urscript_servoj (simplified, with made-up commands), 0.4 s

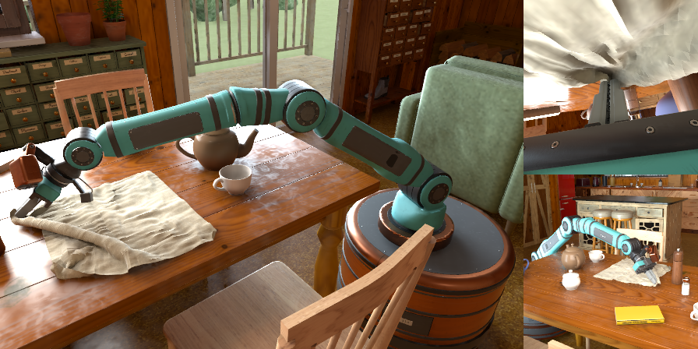R joints 1 51 48 0 31 2, 1273 -13 785, 76 -1 -65, 3 100 2, 2. Camera 979 909 1331, -29 -82 -49, -94 33 0
servoj([0.0105, 0.8878, 0.8398, -0.0013, 0.5436, 0.0338])
rq_move(251)

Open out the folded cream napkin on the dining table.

servoj([0.0102, 0.8897, 0.8409, 0.0033, 0.5341, 0.0305])
